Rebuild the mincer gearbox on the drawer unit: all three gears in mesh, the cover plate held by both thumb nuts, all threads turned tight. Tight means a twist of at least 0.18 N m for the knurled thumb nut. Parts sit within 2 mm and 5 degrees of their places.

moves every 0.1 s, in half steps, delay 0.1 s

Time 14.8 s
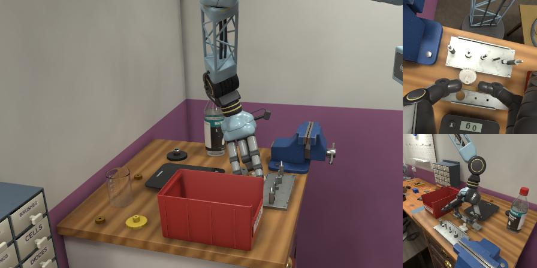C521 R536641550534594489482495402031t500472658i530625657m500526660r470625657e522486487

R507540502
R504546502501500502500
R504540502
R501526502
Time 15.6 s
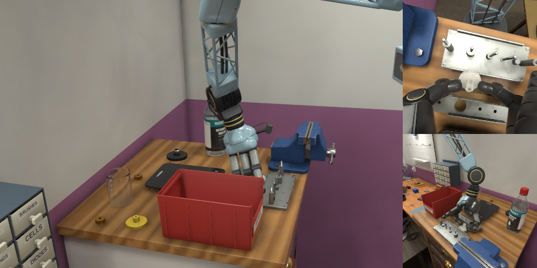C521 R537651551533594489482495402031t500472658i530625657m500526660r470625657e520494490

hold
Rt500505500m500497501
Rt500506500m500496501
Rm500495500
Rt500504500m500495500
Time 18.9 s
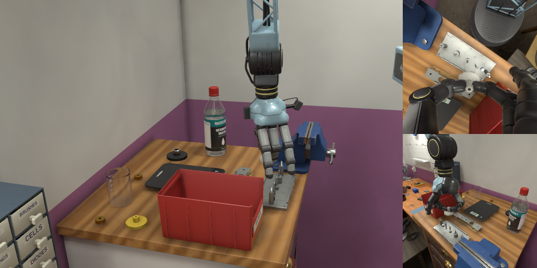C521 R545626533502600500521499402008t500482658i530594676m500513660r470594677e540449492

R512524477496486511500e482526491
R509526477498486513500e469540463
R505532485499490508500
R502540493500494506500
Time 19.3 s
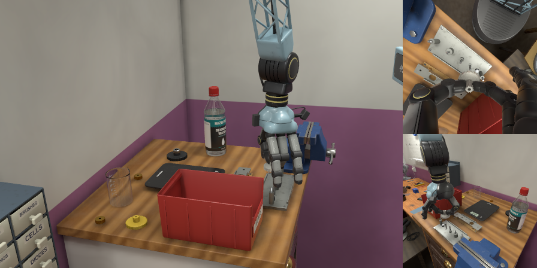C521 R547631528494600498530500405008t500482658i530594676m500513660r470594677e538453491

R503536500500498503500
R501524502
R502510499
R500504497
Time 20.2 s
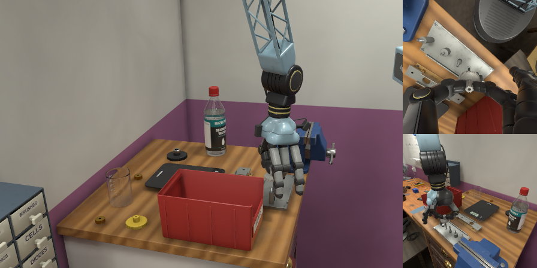C521 R547638528492600498531500405008t500482658i530594676m500513660r470594677e532463488

R507520505
R505524503
R503532500
R500538500
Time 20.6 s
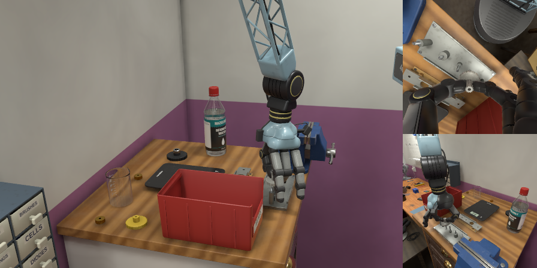C521 R548642529492600498531500405008t500482658i530594676m500513660r470594677e529468488

R500540500
R500534500
R500524500
R500514500
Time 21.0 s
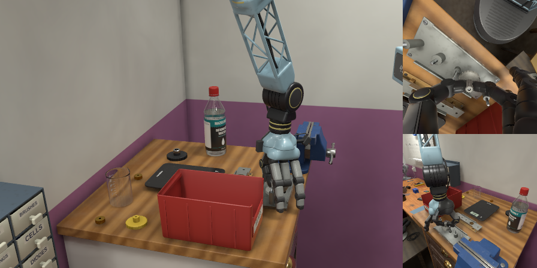C521 R548650528493600497531500405008t500482658i530594676m500513660r470594677e525476488

R500506500
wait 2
Rt500504498m500493497
Rt500501499m500497499
Rt500499500m500501500
hold
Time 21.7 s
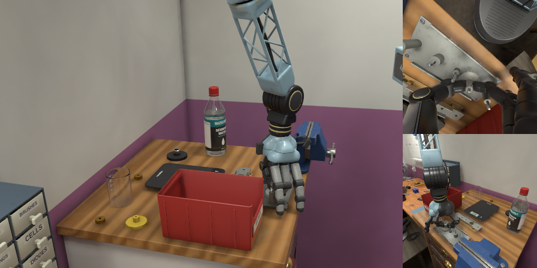C521 R548651528492600498531500405009t500482658i530594676m500514660r470594677e525479488

Rt500499500
Rt500499500m500501500
Rt500497500i500504498m500504500r500504498
Rt500493501i500512494m500508500r500513493
Rt500490500i500516491m500511500r500519489
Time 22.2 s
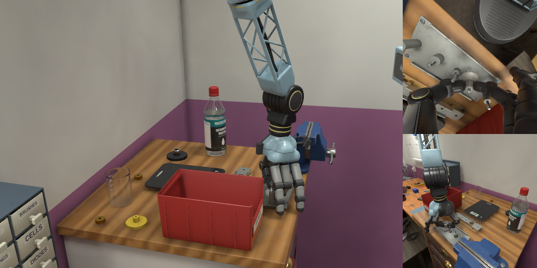C521 R548651528492600498531500405013t500480658i530595676m500516660r470595676e525479488

Rt500493500i500520488m500508500r500519488
Rm500504500r500517488
Rt500499500i500510493
Ri500508494r500507494
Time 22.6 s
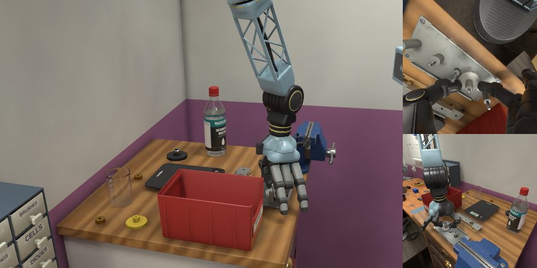C521 R548651528492600498531500405031t500472658i530616664m500526660r470617663e525479488

Rr500504497
Ri500504497
hold
Ri500501499
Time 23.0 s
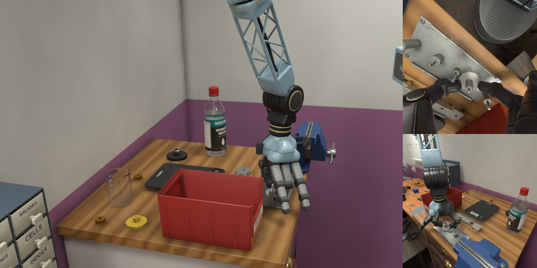C521 R548651528492600498531500405031t500471658i530624658m500526660r470625657e525479488

R500488500
R500474500
R500454500
R502436499
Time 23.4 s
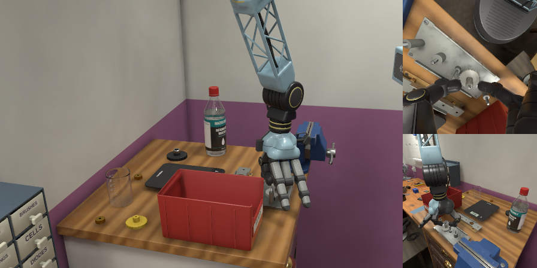C521 R548647528492600498531500405031t500471658i530625657m500526660r470625657e526476488

R500418500
R500406500
R487408498
R474416494e568400506
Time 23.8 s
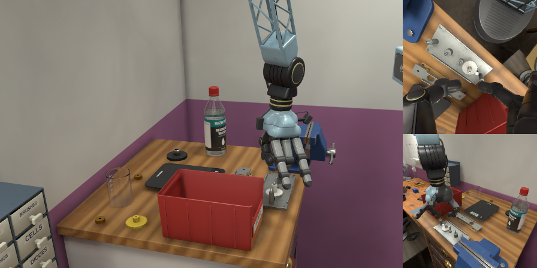C521 R548630528492600498531500405031t500471658i530625657m500526660r470625657e535458489

R450430487500502497500e560420496
R436442483e547440481
R424448481502504499500e531462456
R415454478e512482427
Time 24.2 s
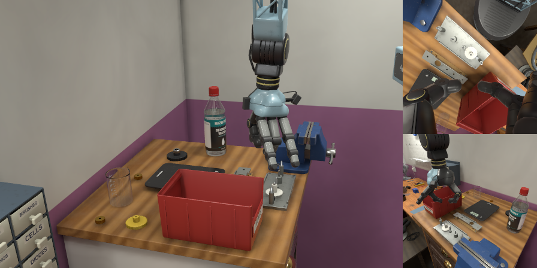C521 R538616526493600498530500405031t500471658i530625657m500526660r470625657e547440488

R407458474500504497500
R399462470
R390464470500504497500
R385468469502504499500
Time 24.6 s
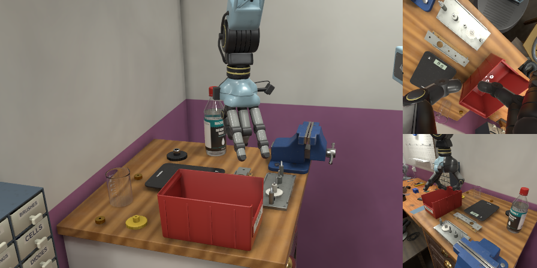C521 R518607520495600498528500404031t500471658i530625657m500526660r470625657e548439472

R381472468502504499500
R378480467502504499500
R378486467500504497500
R379496466
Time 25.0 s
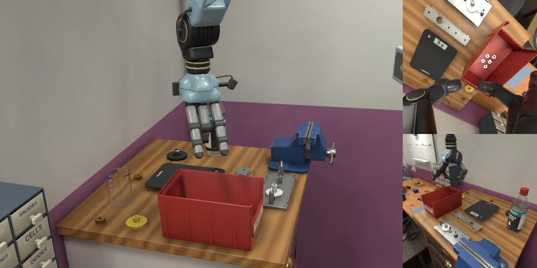C521 R494602514497600499525500403031t500471658i530625657m500526660r470625657e545446455

R381504468500504500500
R382518469500504500500
R383530471502504499500e458578491
R392550471e456586501
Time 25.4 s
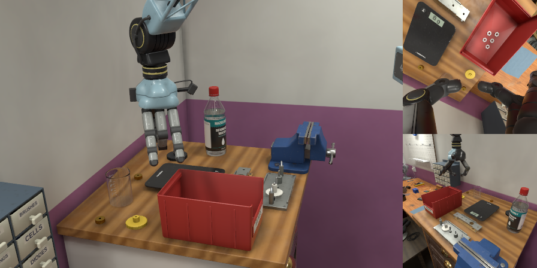C521 R469603508499600500522500402031t500471658i530625657m500526660r470625657e537460448

R406570475500502500500
R432590482498502501500
R454604489
R479608497
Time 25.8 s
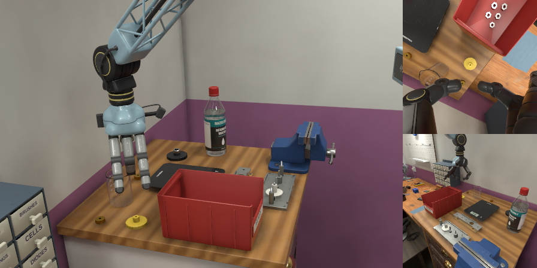C521 R451618503501600500520500402031t500471658i530625657m500526660r470625657e528480448

R494602500
R501586502
R503568503500502503500
R501544502
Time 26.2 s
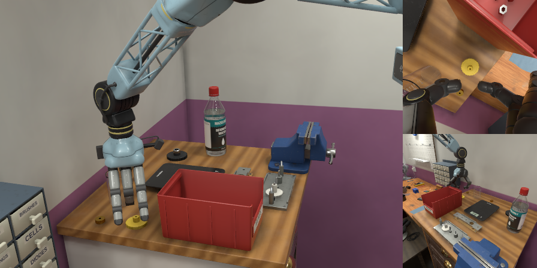C521 R450638502501600500520500402031t500471658i530625657m500526660r470625657e523496450

R501528502
R501512502
R501506502
hold
